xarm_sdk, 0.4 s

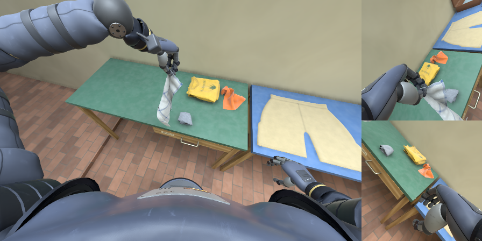R 226 -380 982, 14 2 -99, 98 12 14, 45, tips 14 17 124, 21 77 125, 4 77 125, -13 77 122, -28 79 109. L 505 62 1242, 6 -7 -100, -71 70 -9, 0, tips 16 -44 122, 21 -55 125, 4 -57 125, -13 -51 122, -28 -53 109. Base. Head 3 58. Camera 123 6 1526, 53 3 -85, 5 -100 0
right.set_servo_cartesian([225.7, -380.2, 981.9, 171.9, 0.0, 96.9])
right.set_gripper_position(398)
right.move_thumb(14.5, 16.7, 124.1)
right.move_index(21.2, 76.7, 125.1)
right.move_middle(3.8, 76.6, 125.3)
right.move_ring(-12.5, 77.0, 121.7)
right.move_little(-27.8, 79.5, 109.3)
left.set_servo_cartesian([504.6, 61.6, 1241.9, -174.7, -0.4, -134.7])
left.set_gripper_position(0)
left.move_thumb(16.2, -43.6, 122.4)
left.move_index(21.2, -54.9, 125.1)
left.move_middle(4.4, -57.1, 124.9)
left.move_ring(-12.7, -51.4, 121.7)
left.move_little(-28.0, -53.3, 109.1)
base.move(0.0, 0.0, 0.0)
head.move(3.0, 58.1)

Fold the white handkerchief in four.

right.set_servo_cartesian([222.0, -382.5, 981.8, 171.7, -0.1, 96.9])
right.set_gripper_position(400)
right.move_thumb(14.6, 16.5, 124.1)
right.move_index(21.1, 77.3, 125.1)
right.move_ring(-12.5, 77.1, 121.8)
right.move_little(-27.7, 79.6, 109.2)
left.set_servo_cartesian([501.6, 58.8, 1243.3, -174.7, -0.2, -134.8])
left.move_thumb(16.0, -51.6, 119.4)
left.move_index(20.5, -49.0, 122.7)
left.move_middle(3.7, -54.6, 123.6)
left.move_little(-27.9, -53.3, 109.1)
base.move(-0.4, 0.0, -10.6)
head.move(2.8, 58.1)
